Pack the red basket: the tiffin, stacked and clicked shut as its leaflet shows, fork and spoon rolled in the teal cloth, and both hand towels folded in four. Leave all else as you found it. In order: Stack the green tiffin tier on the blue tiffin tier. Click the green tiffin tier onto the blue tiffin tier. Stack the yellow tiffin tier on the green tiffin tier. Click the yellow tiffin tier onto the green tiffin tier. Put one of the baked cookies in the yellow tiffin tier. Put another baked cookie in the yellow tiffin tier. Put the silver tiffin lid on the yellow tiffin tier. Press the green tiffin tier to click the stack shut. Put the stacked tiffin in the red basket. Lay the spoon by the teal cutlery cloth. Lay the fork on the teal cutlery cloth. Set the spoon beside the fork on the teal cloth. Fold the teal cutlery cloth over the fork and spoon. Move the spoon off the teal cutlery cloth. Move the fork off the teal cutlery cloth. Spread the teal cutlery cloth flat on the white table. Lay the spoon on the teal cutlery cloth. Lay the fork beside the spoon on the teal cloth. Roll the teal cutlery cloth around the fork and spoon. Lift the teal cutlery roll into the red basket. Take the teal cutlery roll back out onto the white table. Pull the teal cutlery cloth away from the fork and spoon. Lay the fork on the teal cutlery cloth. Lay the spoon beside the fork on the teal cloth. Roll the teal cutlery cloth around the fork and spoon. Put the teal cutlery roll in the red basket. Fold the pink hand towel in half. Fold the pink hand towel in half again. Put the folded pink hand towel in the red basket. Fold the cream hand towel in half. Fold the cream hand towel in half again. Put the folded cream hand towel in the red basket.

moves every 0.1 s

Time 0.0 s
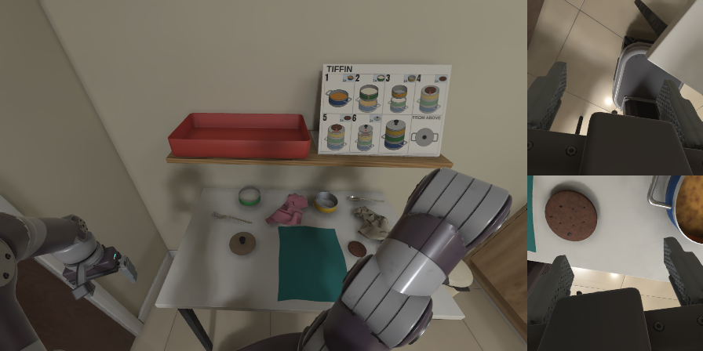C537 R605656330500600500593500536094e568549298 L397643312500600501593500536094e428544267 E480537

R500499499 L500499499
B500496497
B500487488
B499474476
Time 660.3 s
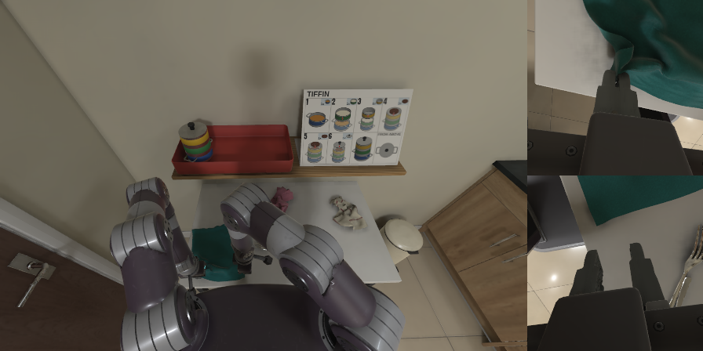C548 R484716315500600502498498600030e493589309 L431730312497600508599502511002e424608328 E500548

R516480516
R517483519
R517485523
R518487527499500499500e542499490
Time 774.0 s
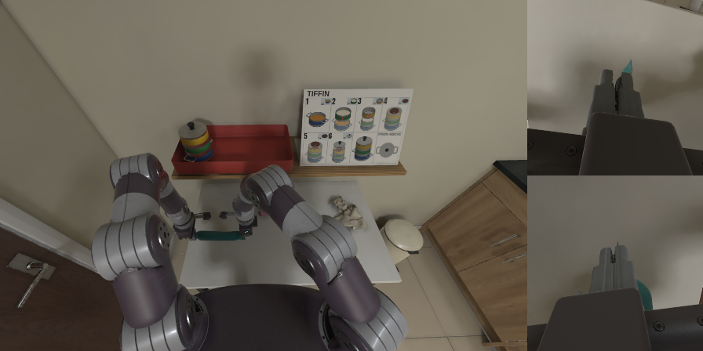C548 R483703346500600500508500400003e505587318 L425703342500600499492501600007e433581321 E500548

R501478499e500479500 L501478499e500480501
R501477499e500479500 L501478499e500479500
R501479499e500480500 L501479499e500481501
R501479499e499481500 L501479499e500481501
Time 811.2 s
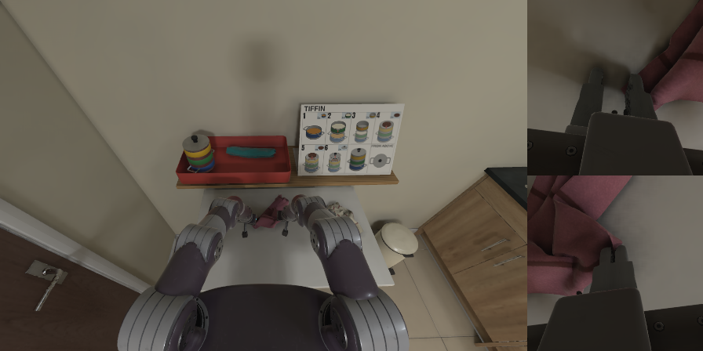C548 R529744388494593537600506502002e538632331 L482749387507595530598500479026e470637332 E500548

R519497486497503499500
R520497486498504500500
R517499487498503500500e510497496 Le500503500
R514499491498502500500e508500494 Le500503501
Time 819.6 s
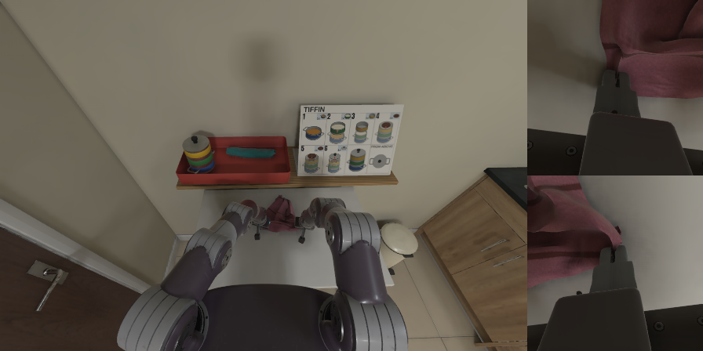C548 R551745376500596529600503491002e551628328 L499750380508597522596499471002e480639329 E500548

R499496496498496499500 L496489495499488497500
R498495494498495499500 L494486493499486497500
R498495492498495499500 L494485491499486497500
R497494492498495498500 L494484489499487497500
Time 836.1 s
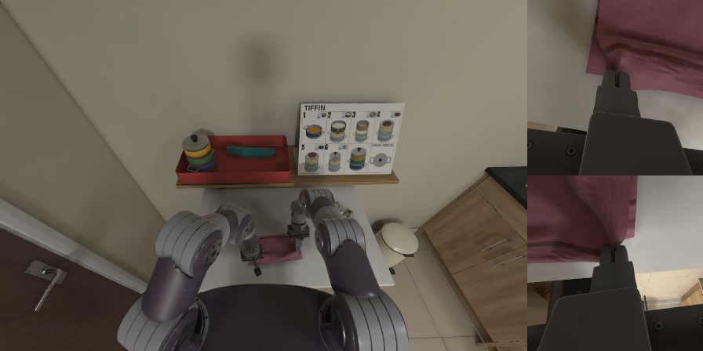C548 R543739344503589455599504514002e544627336 L491740333505599509599494516002e481616312 E500548

R505504504504500501500
R505503504504500501500
R504503502503500501500
R502501501502500500500
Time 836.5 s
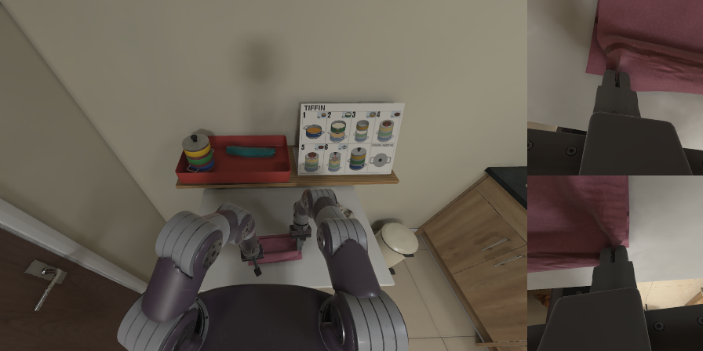C548 R544740345502591459599505514002e546627336 L491740333505599509599494516002e481616312 E500548

hold
hold
hold
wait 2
R499499498
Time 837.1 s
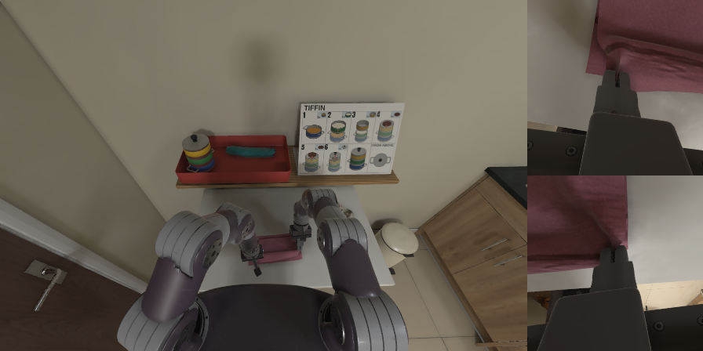C548 R545741346502591460599504514002e546627336 L491740333505599509599494516002e481616312 E500548

hold
hold
hold
R500499499500500500512
hold
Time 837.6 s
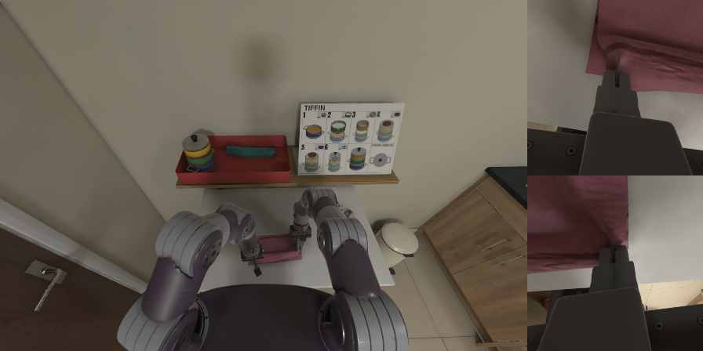C548 R545741345502591460599504514003e545627336 L491740333505599509599494516002e481616312 E500548

hold
hold
R499498500500500500512
R499497500
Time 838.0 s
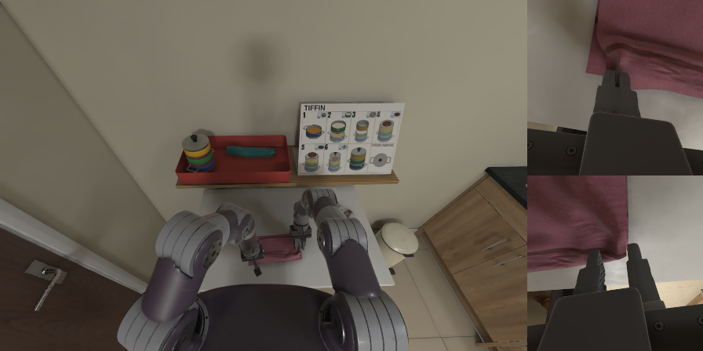C548 R545741345502591459599504514026e545627336 L491740333505599509599494516002e481616312 E500548

R500493502
R500488504
R500488504
hold
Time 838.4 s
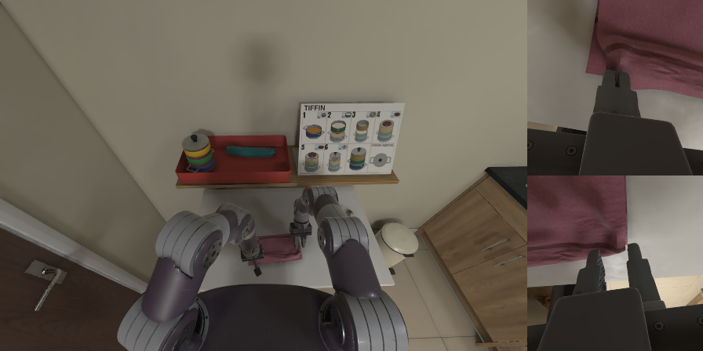C548 R545738347502591460599504514026e546624336 L491740333505599509599494516002e481616312 E500548

R499498499500500500503
hold
hold
hold
hold
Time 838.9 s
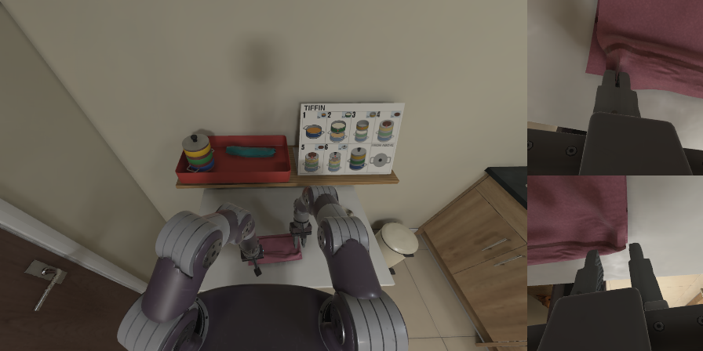C548 R544737347502591459599504514029e545624336 L491740333505599509599494516002e481616312 E500548

R500497498503500500500
R501495496506499500500
R501493492510499501500
R501492490513500501497
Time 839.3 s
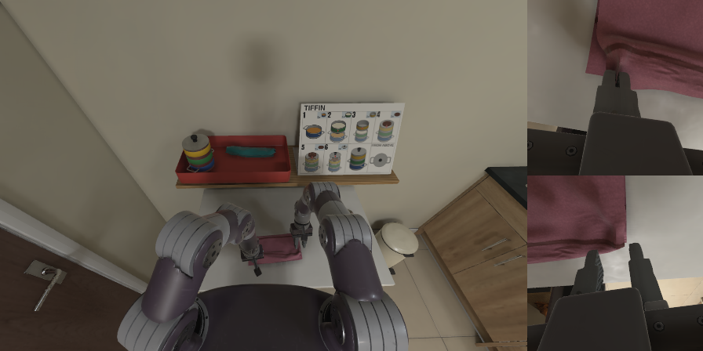C548 R545736346502594467599504515029e546618336 L491740333505599509599494516002e481616312 E500548

R501490490514500501500
R502490491514500500500
R502490491514500500500
R501491490514500501500
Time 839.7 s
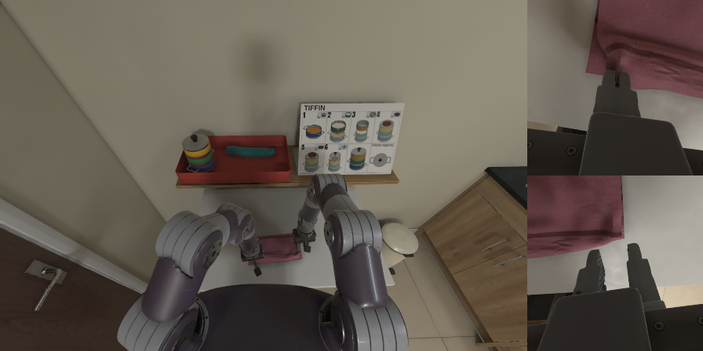C548 R546732343501599485599502516026e546607334 L491740333505599509599494516002e481616312 E500548

R501492492512500501500
R501493494508500500500
R500496497504500500500
hold
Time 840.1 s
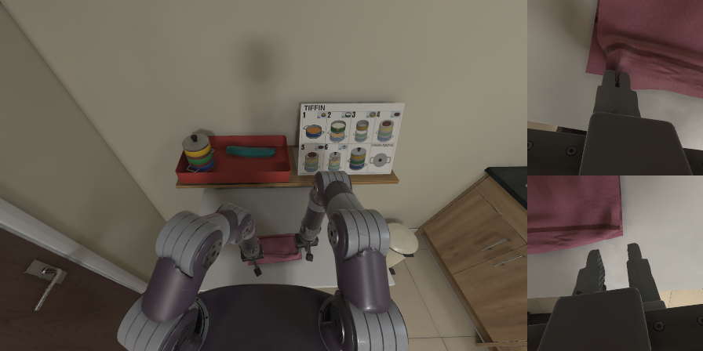C548 R546729340500600500599500516026e547603333 L491740333505599509599494516002e481616312 E500548

hold
hold
L499501500
L499504500499500500500e497507497
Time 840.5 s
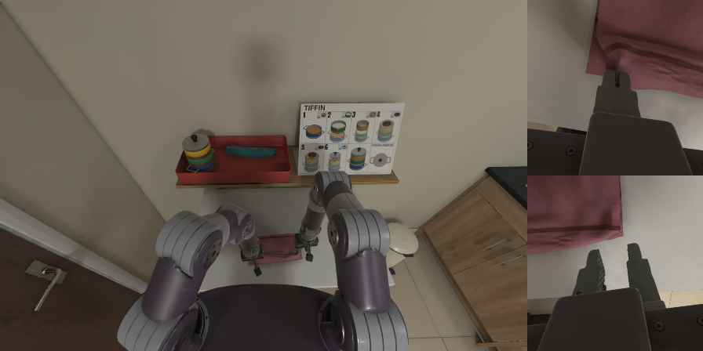C548 R546730340500600500599500516026e547603332 L491740333505599509599494516002e481616312 E500548

L499507500499501501500
L499509500498502501500
L499510500498501501500
L499510500497500502500
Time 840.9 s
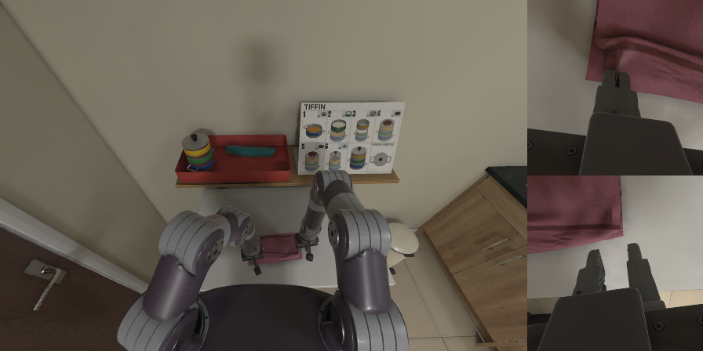C548 R546729340500600500599500516026e547602332 L491744333503600506599496514002e480620312 E500548

L500508500
L500505499498500501500
L500502499
hold
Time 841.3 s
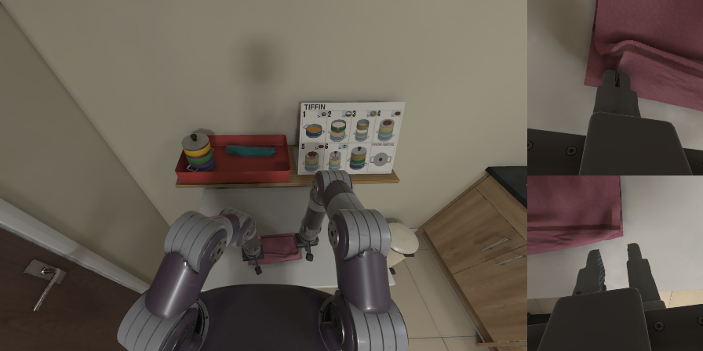C548 R546729340500600500599500516026e547602332 L491746333502600503599498514002e481623313 E500548

hold
hold
L499499499500500500512
hold
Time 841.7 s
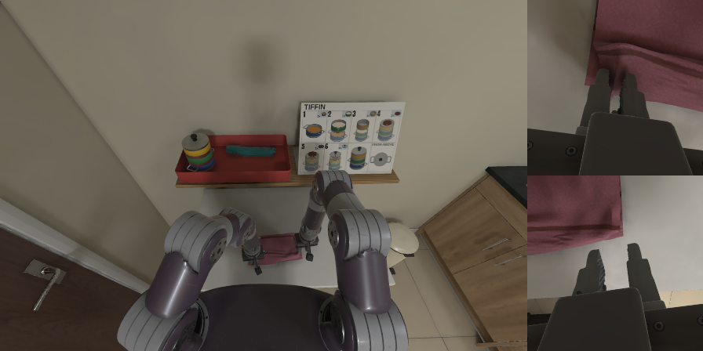C548 R546729340500600500599500516026e547602332 L491746333502600503599498514014e481623313 E500548

hold
hold
L500499500500500500514
L500498500
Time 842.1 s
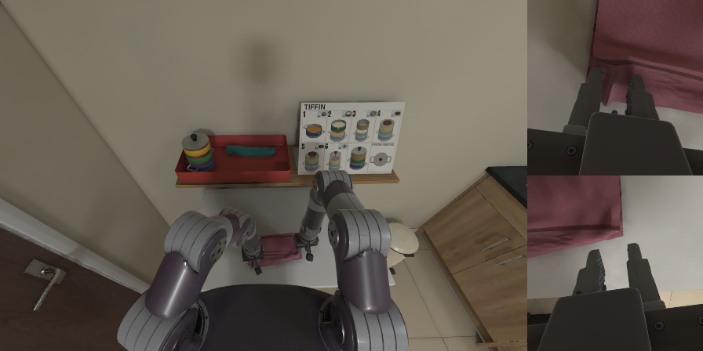C548 R546729340500600500599500516026e547602332 L491746333502600503599498514028e481623313 E500548

L500495499
L500490498
L499489498
hold
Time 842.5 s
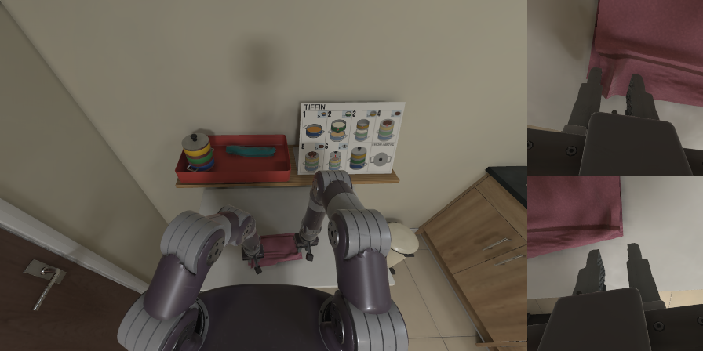C548 R546729340500600500599500516026e547602332 L490743333502600503599498514028e481620313 E500548

L500498500500500500503
hold
hold
hold
hold
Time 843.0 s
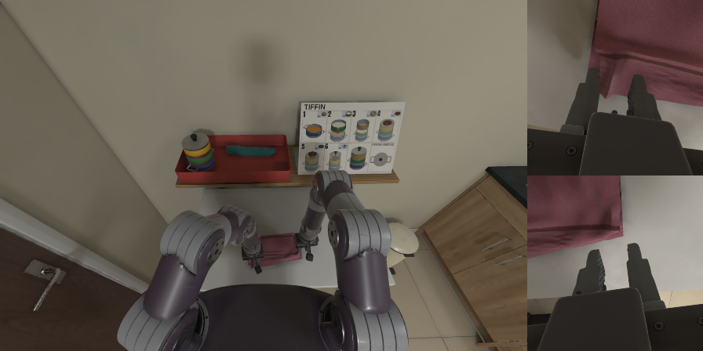C548 R546729340500600500599500516026e547602332 L491743333502600503599498514031e481619313 E500548

R503498498 L497493499500501500500
R507497498500500500503 L494487499499501501500
R511496499 L490481499498502501500
R514495499 L486478500498503501500
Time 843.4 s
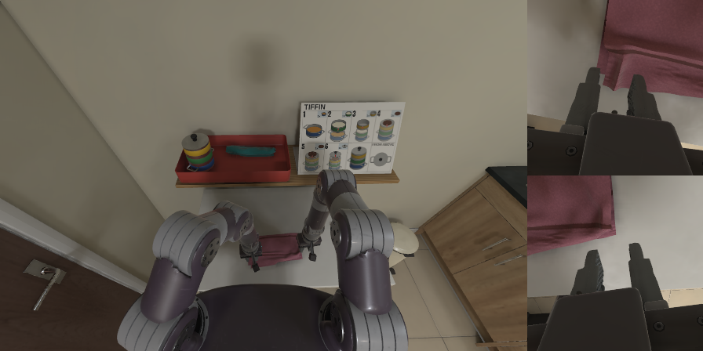C548 R550728340500600500599500516029e549601332 L488737333501600502599499512031e479615313 E500548

R515495499 L483478501498505501500
R516495499 L482481502499508501500
R516496499501499500500 L480484503499510500500
R516496499 L478485504500511500500
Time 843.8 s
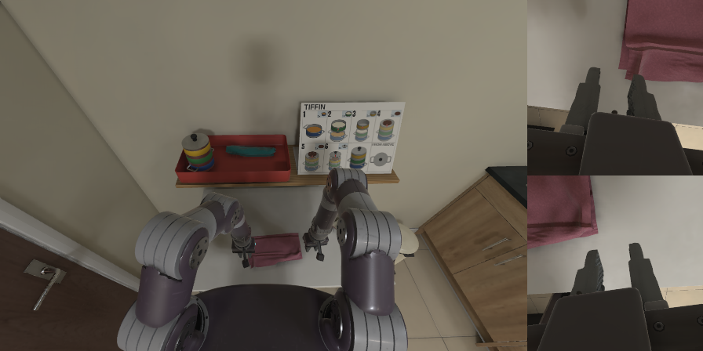C548 R557726339500600501599500517029e556600332 L480729335501600500600499500031e474607314 E500548

R516496500500498500500 L475486504500511500500
R515496500 L474488505500510501500
R512497500500499500500 L477492505500508501500
R509498499500499500500 L483495504500506500500
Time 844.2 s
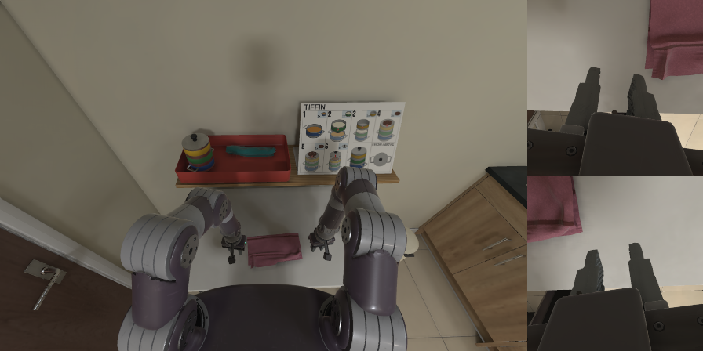C548 R563725340500600500598500519029e561599332 L470725337500600500599500486031e466602315 E500548

R505498500 L490497501500504500500
hold
hold
hold
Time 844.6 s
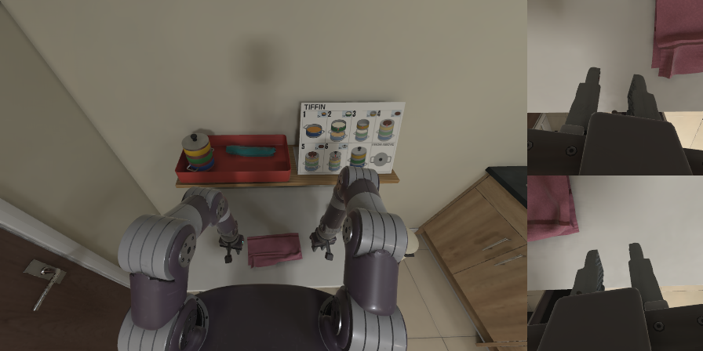C548 R564725340500600500598500519029e563598332 L468725337500600500599500484031e464602316 E500548

L506500499500498500500
L513500499501497500500
L520500499501496500500
L525500498502494499500
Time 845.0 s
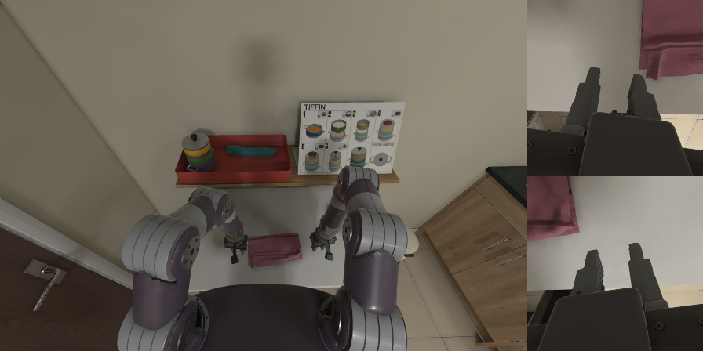C548 R564725340500600500598500519029e563598332 L473725337500600501599500488031e468602315 E500548

L527501499502493499500
L528501499502494499503
L528502500501494499500
L527502500502494499500
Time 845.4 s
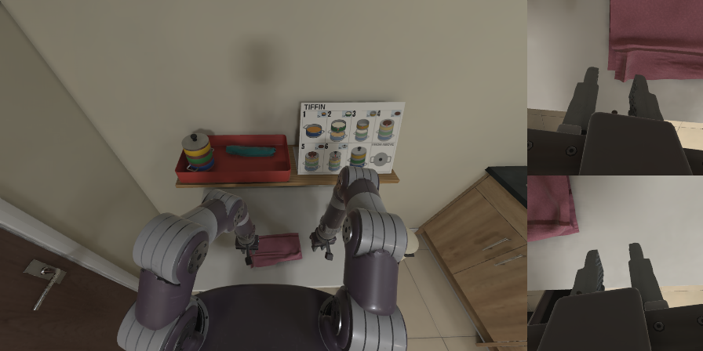C548 R563725340500600500598500519029e562598332 L485726337501600503600499497034e476603314 E500548

L527502500503494499500
L528502502503495499500
L529503503503496500500
L529504505504497501500
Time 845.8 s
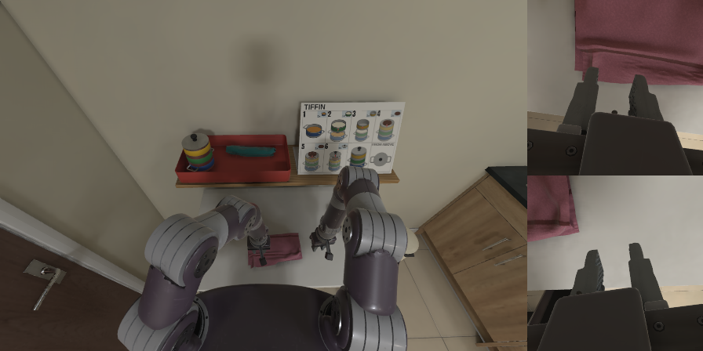C548 R563725340500600500598500519029e562598332 L499727339500600508600499505034e484606311 E500548

L528504506504497501500
L527505508504496500500
L525506509504496500500
L521508508504497500500
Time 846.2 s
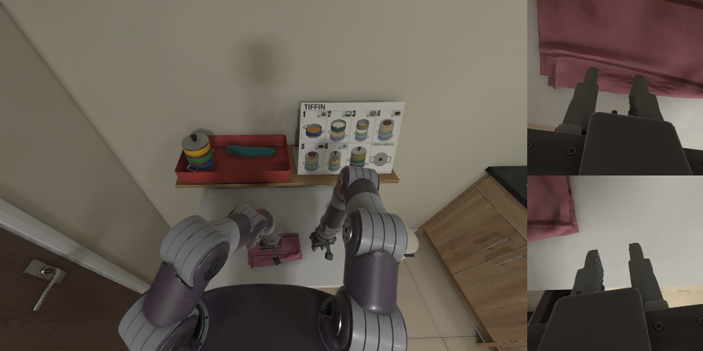C548 R563725340500600500598500519029e562598332 L509730342498599513600500510034e490612308 E500548

L517511508504498500500
L513515508504499500500
L508516507503499500500
L505513505503500500500
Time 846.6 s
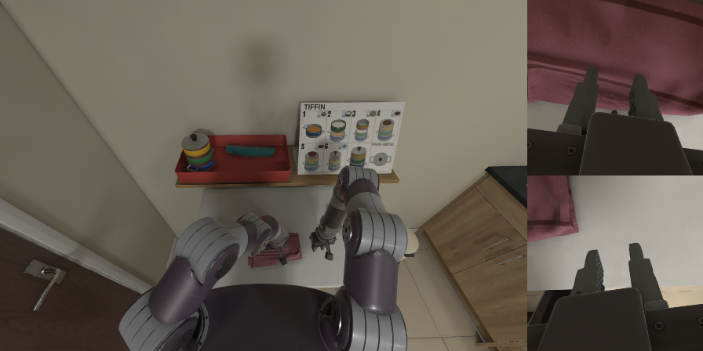C548 R563725340500600500598500519029e562598332 L515736346497598518599501513034e493621307 E500548

L502507503
hold
hold
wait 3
L498499499
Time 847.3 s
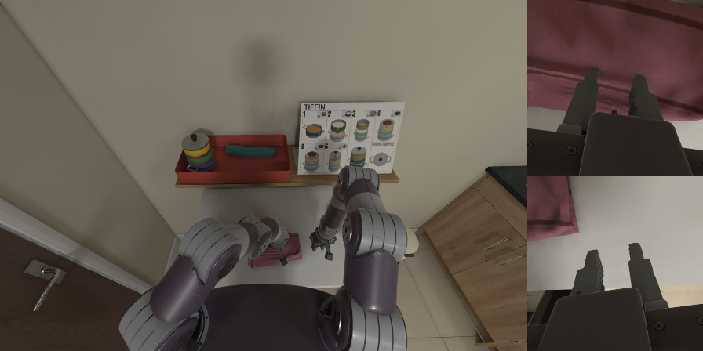C548 R563725340500600500598500519029e562598332 L515738346497598519599501512034e493623306 E500548

hold
hold
hold
L500501500
L500505502
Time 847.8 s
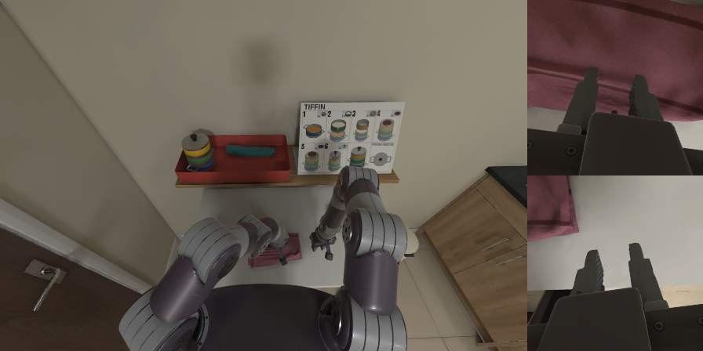C548 R563725340500600500598500519029e562598332 L515738347497598519599501512034e493623306 E500548

L501509503
L501511503500500499500
L500512503
L499512503
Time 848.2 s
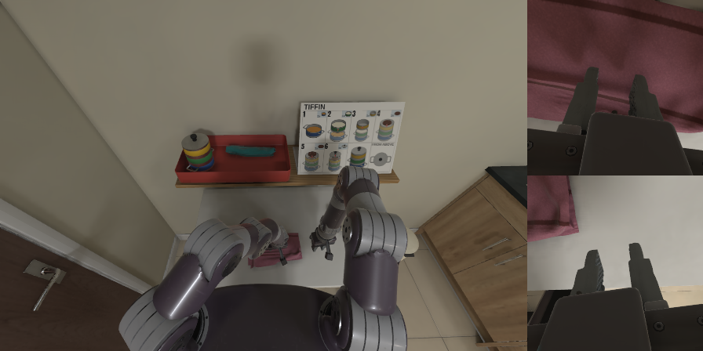C548 R563725340500600500598500519029e562598332 L516743348498598519599500512034e493628307 E500548

L499510502
L499507501
hold
hold
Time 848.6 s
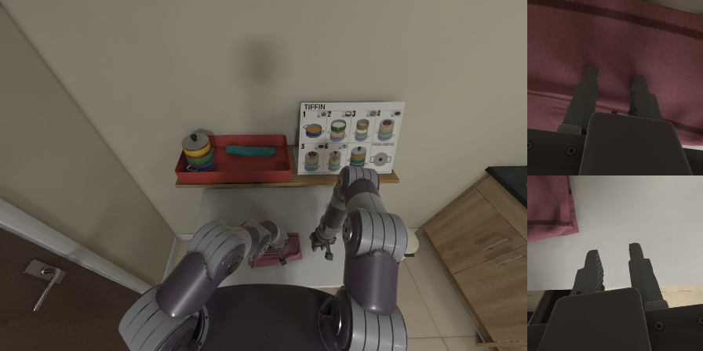C548 R563725340500600500598500519029e562598332 L516746349498598519599500512034e493632308 E500548

hold
L499500499
L499501499
L499501499
L499502500
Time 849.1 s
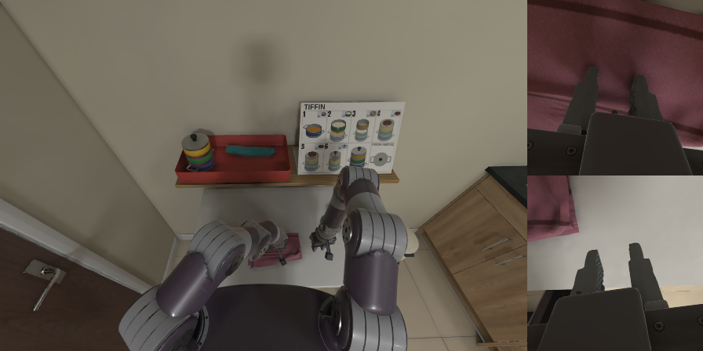C548 R563725340500600500598500519029e562598332 L516747349498598519599500512034e493632308 E500548

L499502500
L499502499
L499501499500500500493
L499501499
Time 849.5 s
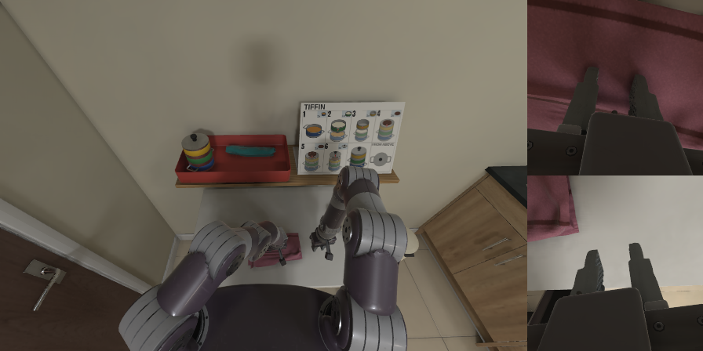C548 R563725340500600500598500519029e562598332 L516748349498598519599500512034e493634308 E500548

L499501500
L499502500
L499502499500500500492
hold
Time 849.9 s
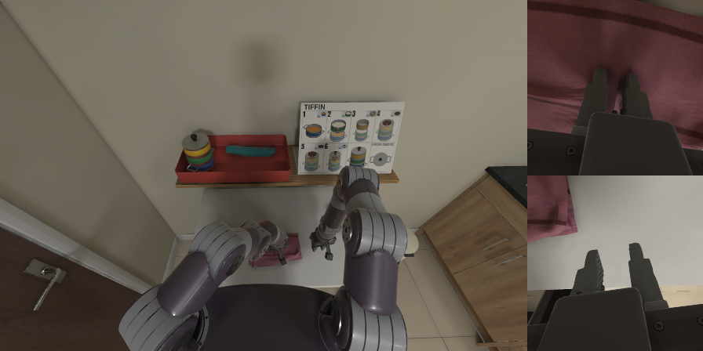C548 R563725340500600500598500519029e562598332 L516748350498598519599500512020e493634309 E500548

L498502499500500500493
hold
L498502499500500500494
L498502499500500500494
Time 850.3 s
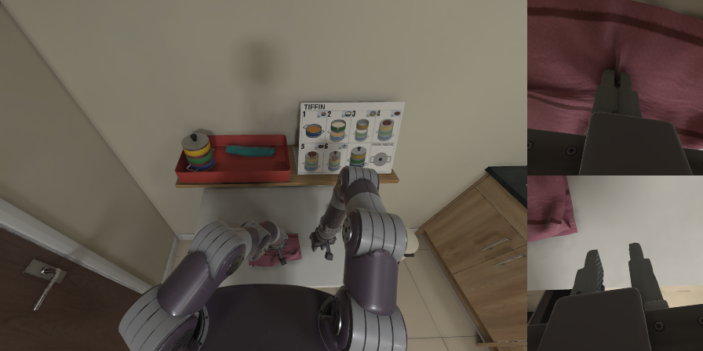C548 R563725340500600500598500519029e562598332 L516748350498598519599500512004e493634309 E500548

L498502498500500500495
hold
hold
hold
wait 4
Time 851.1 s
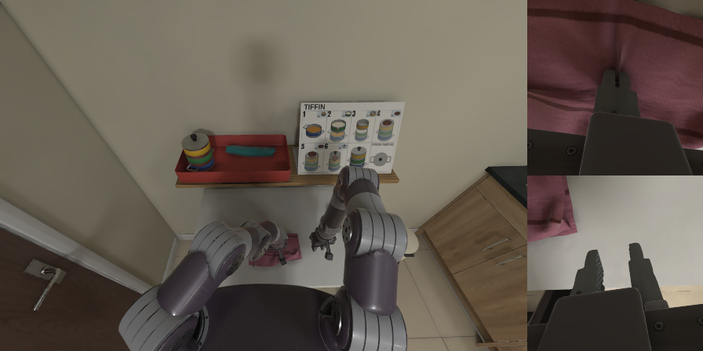C548 R563725340500600500598500519029e562598332 L516748350498598519599499512002e493634309 E500548

L498497499
L498493498
L498487498501500501500
L499482497
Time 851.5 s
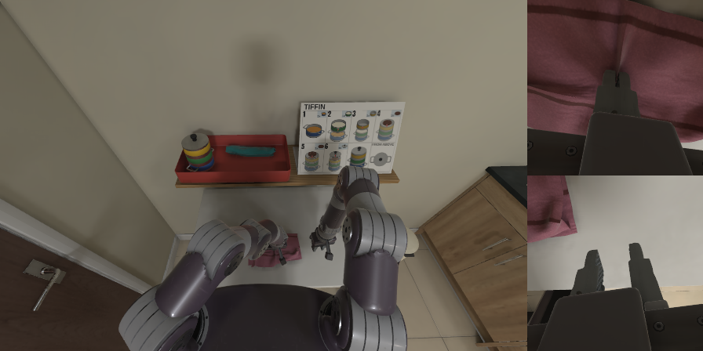C548 R563725340500600500598500519029e562598332 L516745349498598519599500512002e493631308 E500548

L499479497
L499479498
L499480499
L499480500
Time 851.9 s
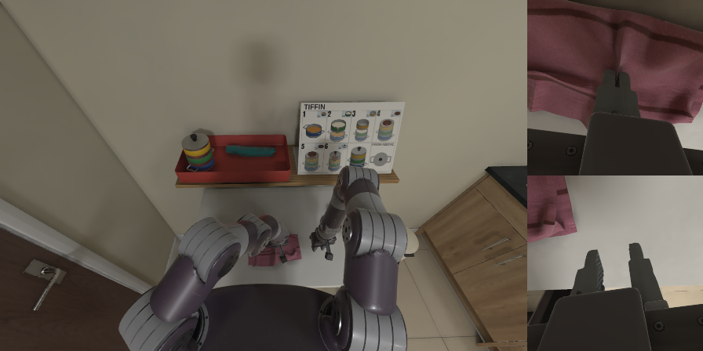C548 R563725340500600500598500519029e562598332 L516736349498598519599500512002e493623307 E500548

L499479499
L500479499
L499480499
L499479500
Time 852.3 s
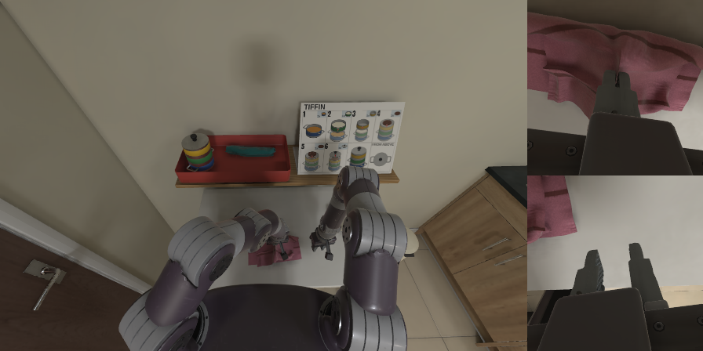C548 R563725340500600500598500519029e562598332 L516727349497598519599500512002e493615307 E500548

L499480499
L499480499
L499479499500501500500
L499479499
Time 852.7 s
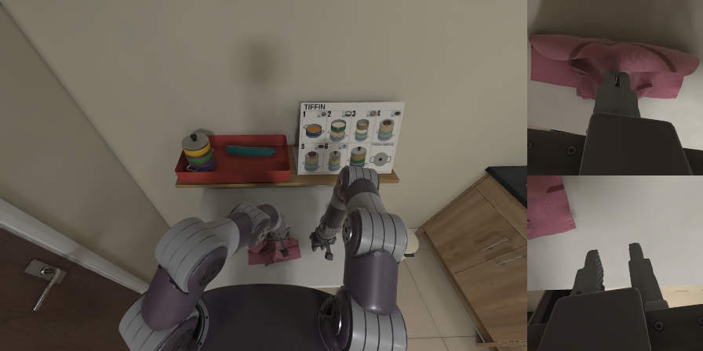C548 R563725340500600500598500519029e562598332 L515719349498598519599500511002e492607306 E500548

L498480499500501501500
L498480499
L497480499500501500500
L497479499
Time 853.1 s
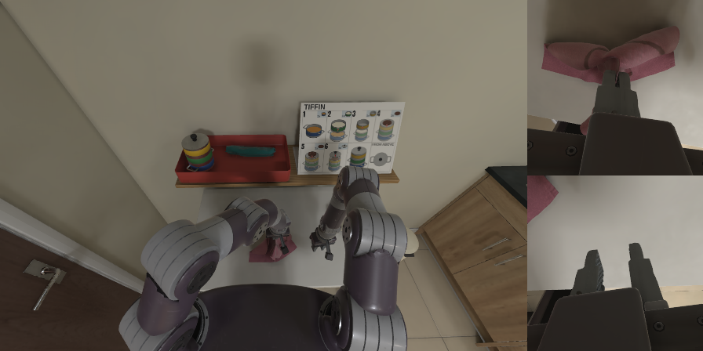C548 R563725340500600500598500519029e562598332 L515711349498598520600500510002e491600305 E500548

L497480498499501500500
L497480498
L497483499500501500500
L497488499
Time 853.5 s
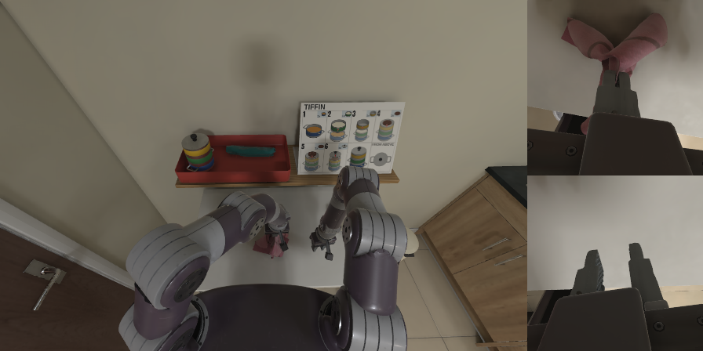C548 R563725340500600500598500519029e562598332 L514703348498598519600500509002e489593304 E500548

L498494499
hold
L499499499
hold
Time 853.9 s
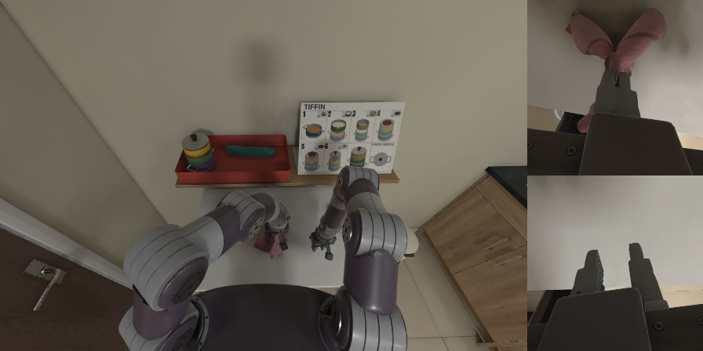C548 R563725340500600500598500519029e562598332 L514702348498598519600500509002e489592303 E500548

hold
hold
hold
hold
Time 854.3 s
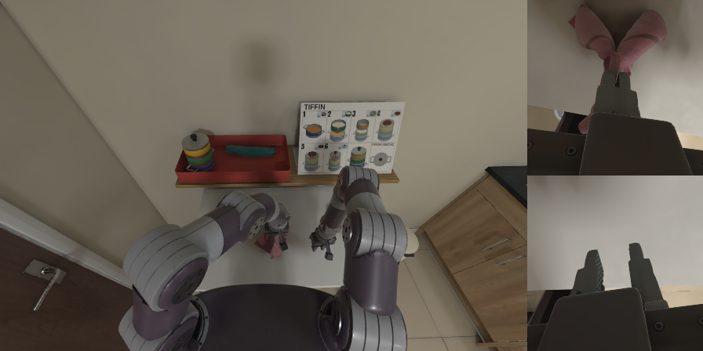C548 R563725340500600500598500519029e562598332 L514702348498598519600500509002e489592303 E500548

hold
hold
hold
hold
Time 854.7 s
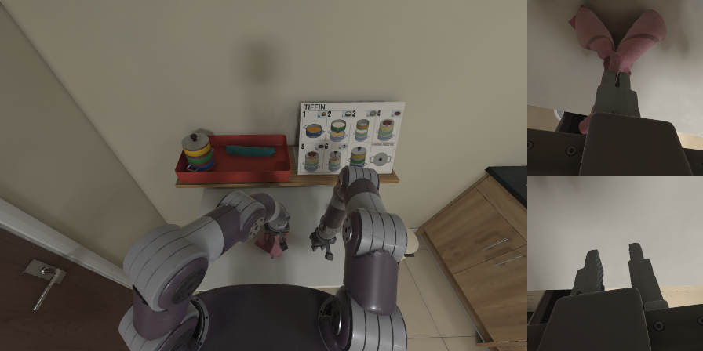C548 R563725340500600500598500519029e562598332 L514702348498598519600500509002e489592303 E500548

hold
L498500507502501498500
L497501516504502497500
L496502526505503494500
